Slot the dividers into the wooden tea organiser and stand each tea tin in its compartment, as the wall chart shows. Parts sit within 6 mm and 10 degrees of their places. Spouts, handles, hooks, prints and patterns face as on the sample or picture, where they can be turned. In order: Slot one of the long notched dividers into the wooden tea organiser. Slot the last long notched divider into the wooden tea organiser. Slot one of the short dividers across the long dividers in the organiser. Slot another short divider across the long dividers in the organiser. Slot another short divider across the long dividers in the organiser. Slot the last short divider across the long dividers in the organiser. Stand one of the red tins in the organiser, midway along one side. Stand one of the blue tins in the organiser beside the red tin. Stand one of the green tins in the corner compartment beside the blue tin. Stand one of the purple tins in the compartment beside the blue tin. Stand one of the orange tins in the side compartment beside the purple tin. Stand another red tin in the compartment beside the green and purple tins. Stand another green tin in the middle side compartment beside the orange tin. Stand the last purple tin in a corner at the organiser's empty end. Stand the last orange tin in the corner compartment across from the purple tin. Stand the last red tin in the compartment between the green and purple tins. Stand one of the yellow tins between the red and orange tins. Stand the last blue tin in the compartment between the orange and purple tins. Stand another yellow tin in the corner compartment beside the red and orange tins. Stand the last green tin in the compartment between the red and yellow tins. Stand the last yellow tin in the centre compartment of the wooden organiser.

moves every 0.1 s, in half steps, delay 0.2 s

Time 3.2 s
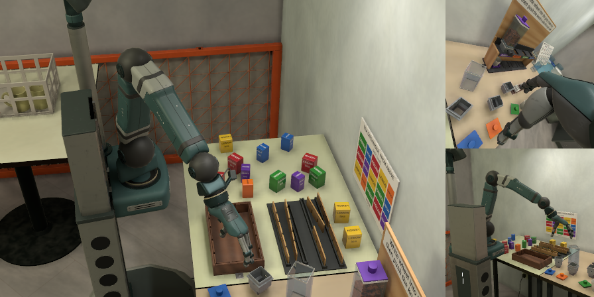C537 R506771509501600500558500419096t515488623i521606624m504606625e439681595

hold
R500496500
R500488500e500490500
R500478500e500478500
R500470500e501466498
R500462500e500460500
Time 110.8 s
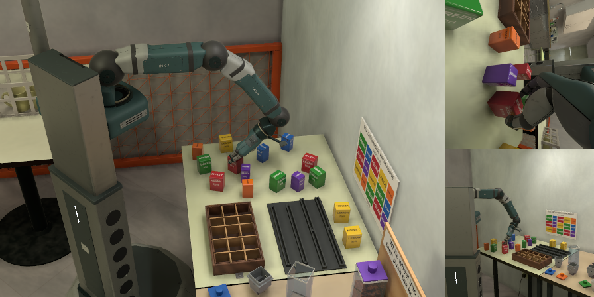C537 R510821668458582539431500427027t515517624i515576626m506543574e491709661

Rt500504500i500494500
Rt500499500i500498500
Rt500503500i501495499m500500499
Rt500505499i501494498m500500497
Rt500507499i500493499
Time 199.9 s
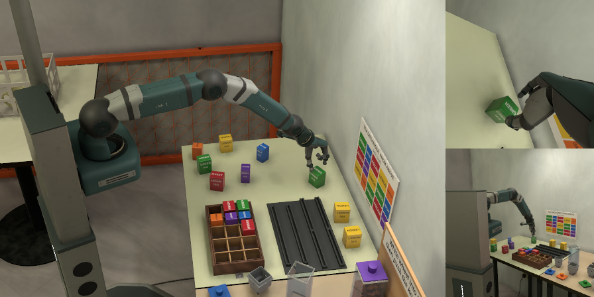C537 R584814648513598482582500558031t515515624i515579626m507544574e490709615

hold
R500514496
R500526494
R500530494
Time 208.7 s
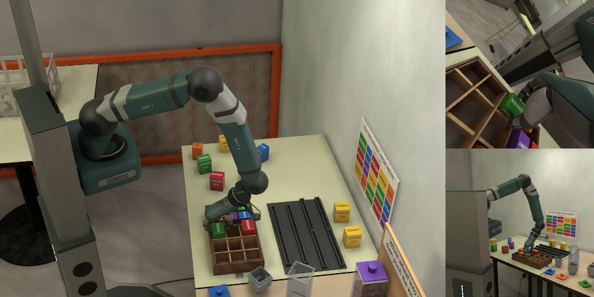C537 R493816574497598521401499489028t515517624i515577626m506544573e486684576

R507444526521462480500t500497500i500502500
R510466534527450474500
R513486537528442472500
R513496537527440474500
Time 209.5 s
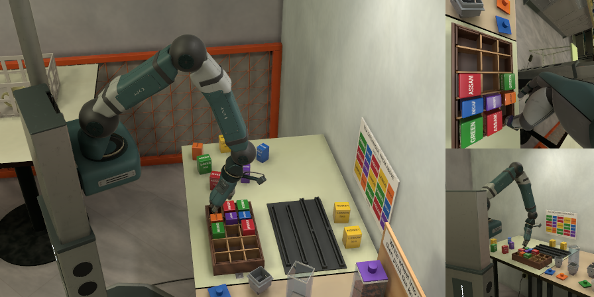C537 R498804589500585553439542433031t515515624i515579626m506544574e476666584

R517500539517436474500
R515500538514434475500
R517500539512434475500
R517500539510434476500
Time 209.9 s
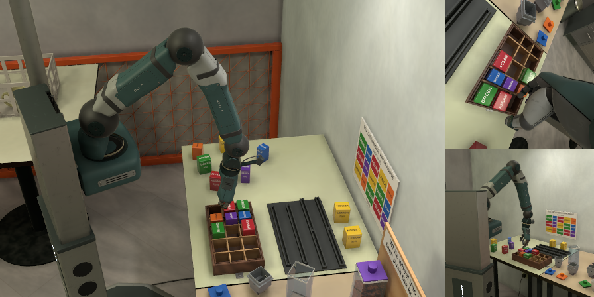C537 R501804598487579560486558420031t515515624i515579626m506544574e474664589

R516500541507434477500
R517500543505432476500
R517498543503432475500
R515498543501432475500
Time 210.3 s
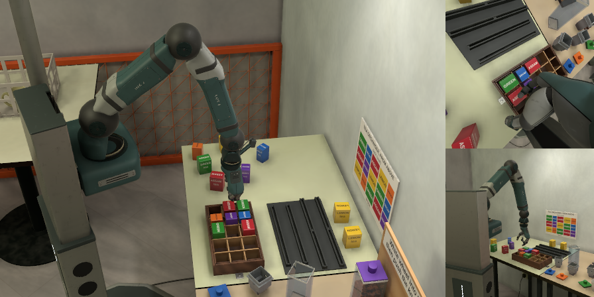C537 R504804607472580553536560429031t515515624i515579626m506544574e473663594

R513498544500434474500
R514498546497434475500
R513498548495434474500
R511498548493434474500
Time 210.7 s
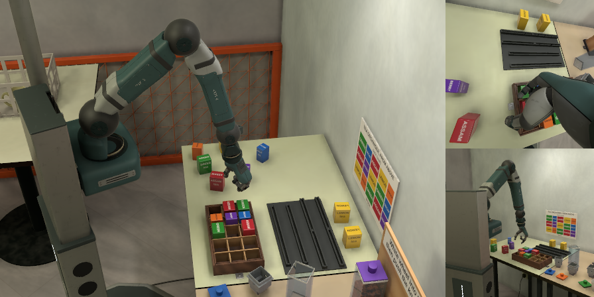C537 R507804616464586536576549458031t515515624i515579626m506544574e472662600

R509498549491434473500
R509498549490434472500
R509498549488436471500
R507498548488436471500
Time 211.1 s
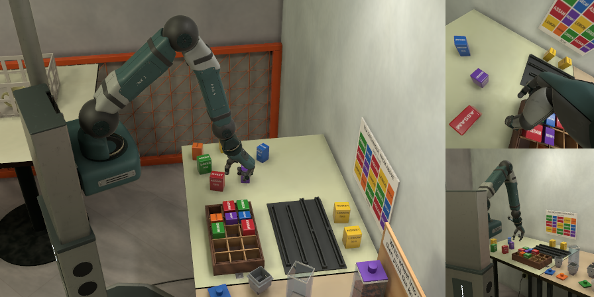C537 R510804625470595513595530500031t515515624i515579626m506544574e471663606

R504500549487438469500
R504500549485438466500
R505500547484440466500
R503500546482440465500
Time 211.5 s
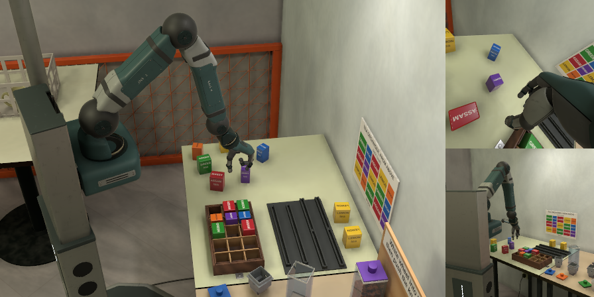C537 R513804634492599493590510543032t515515624i515579626m506544574e470664613

R503502546480442464500
R503502546479444461500
R503504546479446460500
R502510544478448459500
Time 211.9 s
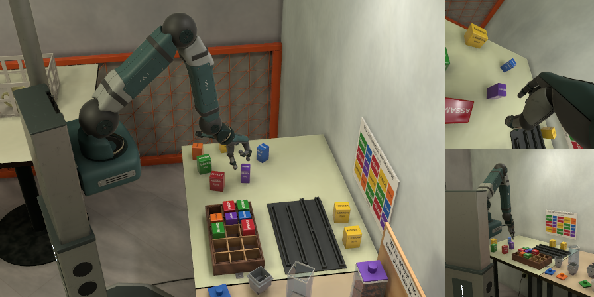C537 R515804644526595481563498577032t515515624i515579626m506544574e469667620

R503520542478452459500
R502536538479458460500
R502544527486470471500
R501542513493486486500
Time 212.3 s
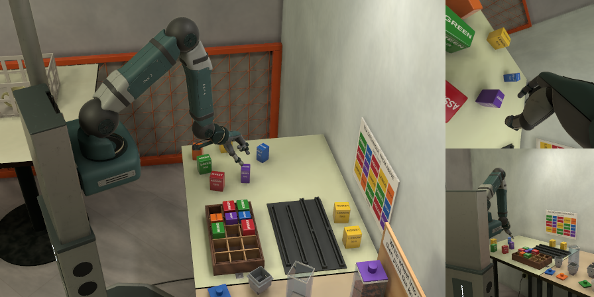C537 R517808652559578482531498595032t515515624i515579626m506544574e472677628

R499532504498496495500
R499518502
R499508502500500500500
hold
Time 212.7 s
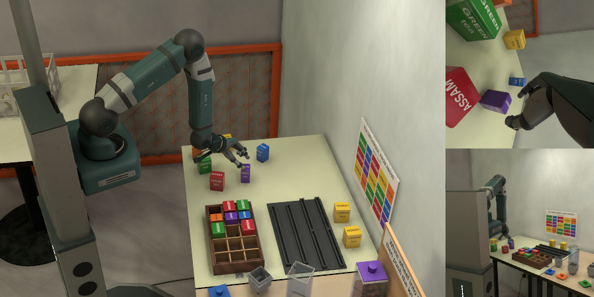C537 R518815654566574484524500597032t515515624i515579626m506544574e474685631

hold
hold
R500512500
R500524500
R500528500501500498500
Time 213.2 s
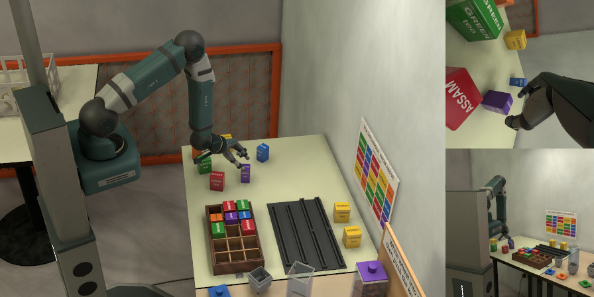C537 R518815654566574484524500597032t515515624i515579626m506544574e475686631

R500524500
R500514500
hold
hold
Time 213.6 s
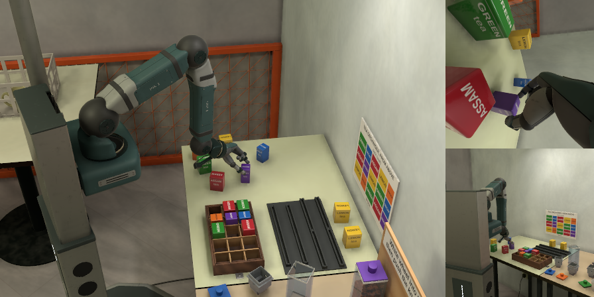C537 R518821654566573484524499597032t515515624i515579626m506544574e476692632

Rt500506500i500494500
hold
Ri500494500
Rt500504500i500494500
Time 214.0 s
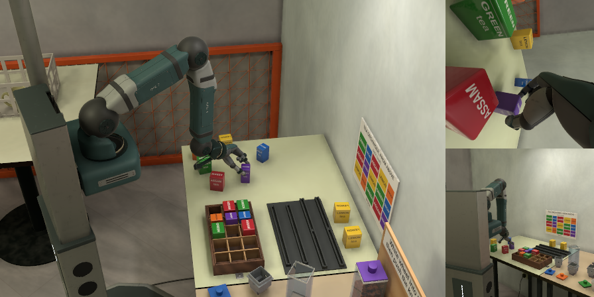C537 R518821654566573484524499597026t515518624i515575626m506544574e477692632

Rt500504500i500493500
Rt500502500i500496499
Rt500505499i500494498m500500498
Rm500500497
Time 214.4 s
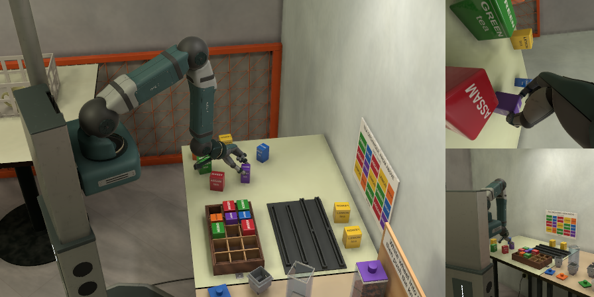C537 R518821654566573484524499597023t515520625i515571626m506544574e476692632

Rt500508499i500493499m500500497
Rm500500497
hold
R500500500499500502500t500506499i501493499m500500497
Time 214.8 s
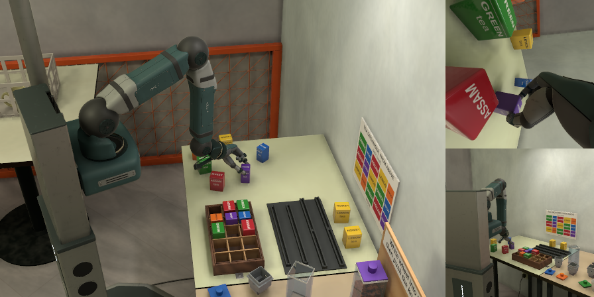C537 R518821654566573484524499597022t515520624i514571626m506544571e476692632

R502500501503506510500
R504498501505514519500
R506498500510524530500m500500498
R506498500515532538500
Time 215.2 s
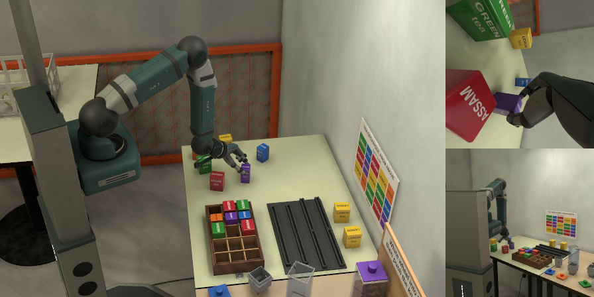C537 R518821654560578482529499596022t515520624i515571626m506544568e476689632

R508498501519538540500
R509498499519542538500
R508500497521544534500
R505500498523544529500
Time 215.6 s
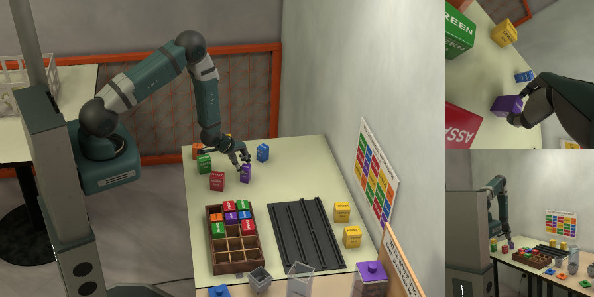C537 R518821654530593481554499584022t514520624i515571626m506544566e475684629

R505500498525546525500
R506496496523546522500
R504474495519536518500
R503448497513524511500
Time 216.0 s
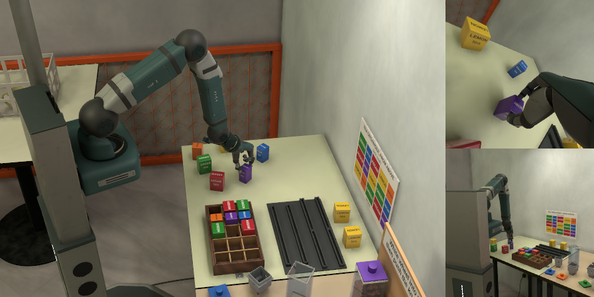C537 R519821654506600493579499561022t514520624i515571626m506544566e476683626

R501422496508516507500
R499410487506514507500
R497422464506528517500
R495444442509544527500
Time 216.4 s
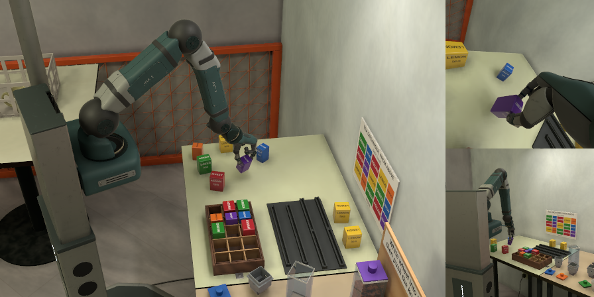C537 R518806653499600500588501548022t515520624i515571626m506544566e470670621

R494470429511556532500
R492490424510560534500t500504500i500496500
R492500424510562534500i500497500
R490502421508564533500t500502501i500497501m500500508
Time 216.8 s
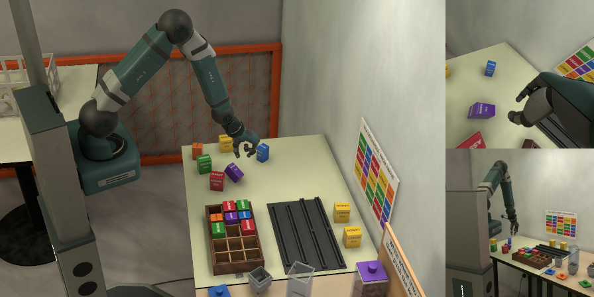C537 R516798640479597513597520512013t515526624i515565625m506544566e467661612

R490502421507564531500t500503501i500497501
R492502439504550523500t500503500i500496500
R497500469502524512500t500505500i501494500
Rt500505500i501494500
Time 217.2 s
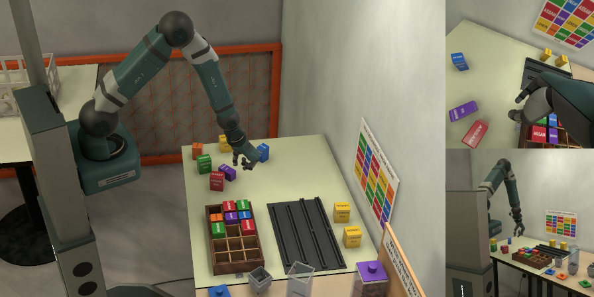C537 R513798625468590531587541472008t515529625i515561626m506543573e468659604

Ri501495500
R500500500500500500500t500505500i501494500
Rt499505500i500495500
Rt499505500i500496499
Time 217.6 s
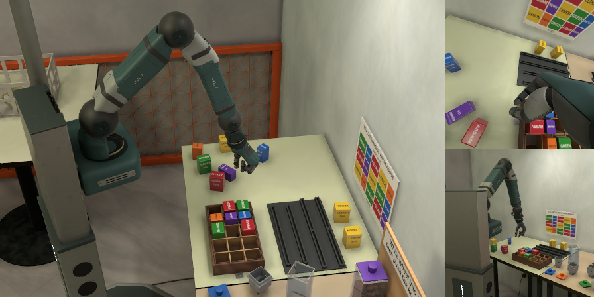C537 R513798625468589532586542470000t516534625i517555626m506544574e468659603

R498502506499494497500t500490500i499514500
R493508517498484495500t500479500i498525500
R486516535497470490500
R479522554496456483500
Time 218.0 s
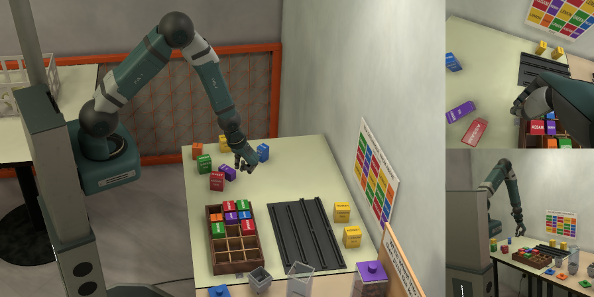C537 R512798626467590529588540474009t515529625i516563626m506544574e468660605

R473526567494444478500
R471530573492438476500
R468532575493438474500
R465532577493438474500
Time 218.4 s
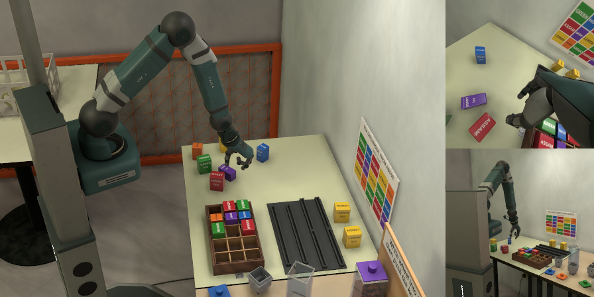C537 R508804638473595513596526510028t515517625i515576626m506544574e469664614

R465532577492438471500
R465534578492438471500
R465534572494444472500
R469536563495452474500
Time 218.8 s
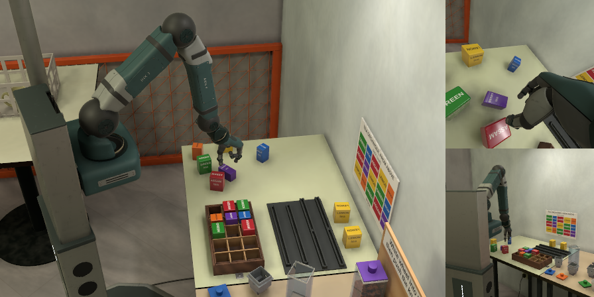C537 R501811654491600498585509552029t515516625i515576626m506544574e468671626

R476536544497466481500
R487534523499484491500
R496526509
R499516504500498500500
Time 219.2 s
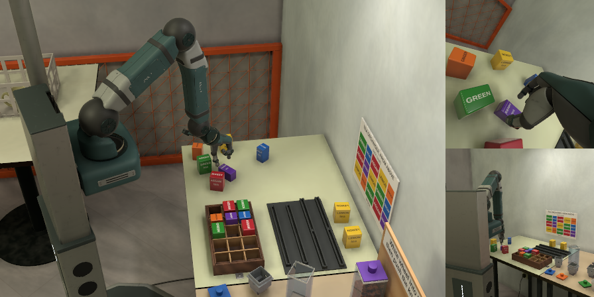C537 R498819663506600494569500572029t515516625i515576626m506544574e468679635

hold
R498502499
hold
hold
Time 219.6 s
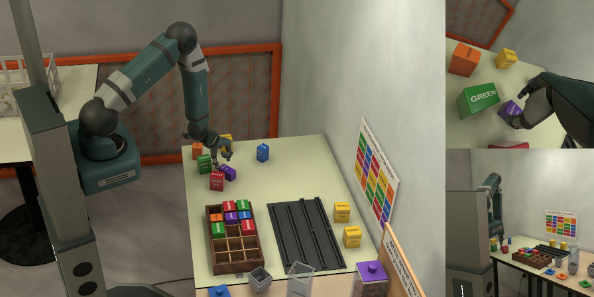C537 R497821663506600494569500573029t515516625i515576626m506544574e468681636

hold
R500510500
R500524500
R501530498
R501530498
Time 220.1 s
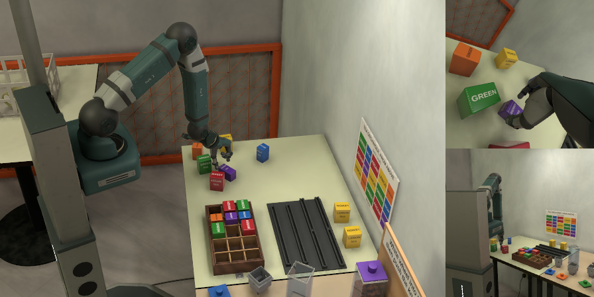C537 R497823663506600494569500572029t515516625i515576626m506544574e469683637

R500526500
R500522500
R500514500
hold
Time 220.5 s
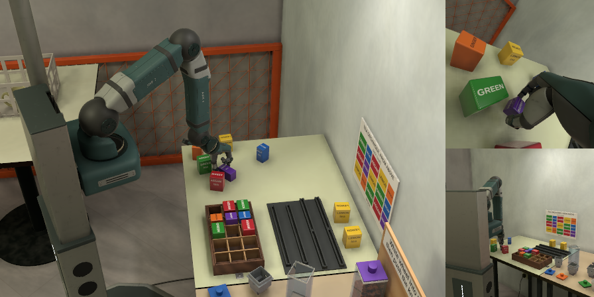C537 R497829663506600494569500572029t515516625i515576626m506544574e471689638

hold
Rt500507500i500494500
hold
Rt500507500i500494500
